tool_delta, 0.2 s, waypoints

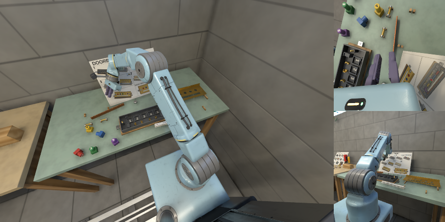R -361 471 497, -42 76 -50, -77 0 64, 18. Base. Camera 613, 0 79 61, 100 0 0

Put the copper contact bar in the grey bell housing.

R521556536477508520500 B500500500
